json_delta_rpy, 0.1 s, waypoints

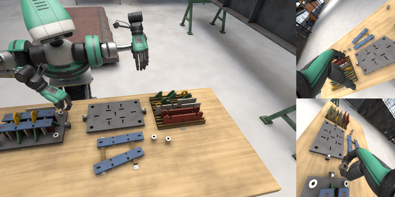R 463 31 150, 0 0 -100, 39 92 0, 21, tips 15 26 124, 24 62 126, 6 63 125, -10 43 56, -22 42 51. L 343 424 289, 0 0 -100, -100 0 0, 96, tips 15 12 123, 21 -106 124, 4 -106 125, -13 -107 122, -28 -104 102. Base. Camera 1152 256 794, -70 21 -68, 25 97 4

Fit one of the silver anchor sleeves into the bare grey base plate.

{"right": {"position": {"x": -71.7, "y": 79.6, "z": 0.4}, "rotation": {"roll": -0.2, "pitch": -0.1, "yaw": -0.4}, "grip": 0.07, "thumb": {"thumb_x": 0.9, "thumb_y": 12.7, "thumb_z": -3.1}, "index": {"index_x": -1.5, "index_y": -6.3, "index_z": -2.0}, "middle": {"middle_x": -0.3, "middle_y": -5.5, "middle_z": -2.5}, "ring": {"ring_x": -0.1, "ring_y": -0.6, "ring_z": 0.1}, "little": {"little_x": 0.7, "little_y": -0.8, "little_z": -0.3}}, "left": {"position": {"x": 0.2, "y": -0.1, "z": 0.1}}}
